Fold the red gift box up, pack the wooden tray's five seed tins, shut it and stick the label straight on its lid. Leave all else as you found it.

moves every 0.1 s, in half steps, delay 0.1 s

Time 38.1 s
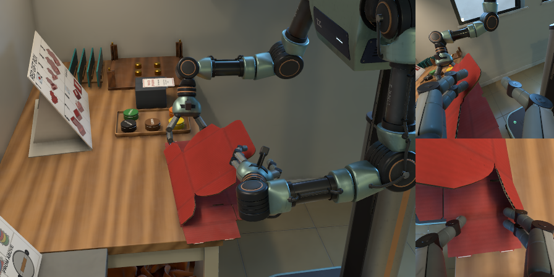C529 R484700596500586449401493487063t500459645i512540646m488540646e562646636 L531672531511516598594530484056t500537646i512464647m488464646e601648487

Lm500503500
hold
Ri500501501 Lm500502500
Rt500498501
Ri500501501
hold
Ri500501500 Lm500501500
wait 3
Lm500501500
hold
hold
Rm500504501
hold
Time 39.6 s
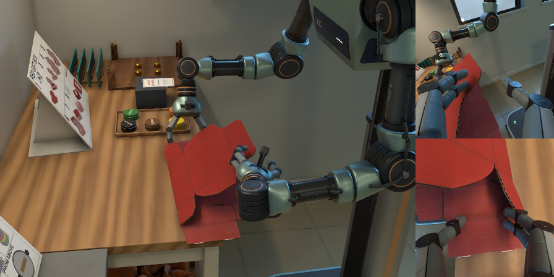C529 R484700596501586449401493487064t500459646i512540647m488540646e561646636 L531672531511516598594530484056t500537646i512464647m488464647e601648487

Lm500501500
hold
Lm500501500
Rt500497501 Lm500501500
Lm500500501
Lm500500501
Lm500501500
Lm500501499
hold
hold
hold
hold
hold
Ri500500499
Rt500497500
hold
Ri500501500
Lm500502500
Ri500501501
Rt500497501
hold
Ri500501500
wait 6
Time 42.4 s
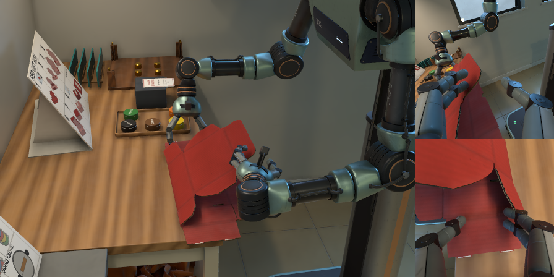C529 R484700596500586449401493487064t500459646i512540647m488540647e562646636 L531672531511516598594530484056t500537646i512464647m488464647e601648487

Rm500505501
hold
hold
Rt500497502m500505502
hold
hold
hold
Rm500505501
Rt500497500
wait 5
Rm500506500
hold
hold
Rt500497500
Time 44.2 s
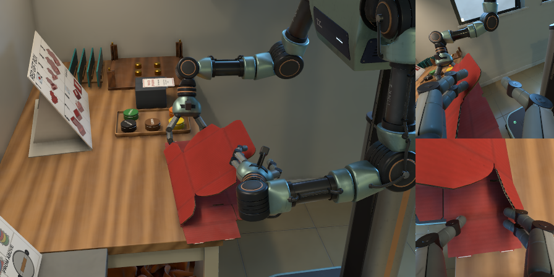C529 R484700596500586449401493487064t500459646i512540647m488540646e562646636 L531672531511516598594530484056t500537646i512464647m488464647e601648487

hold
Rm500505501
hold
Rm500505502
Rt500497501
hold
L493496501500498497500
L467472499501490492500
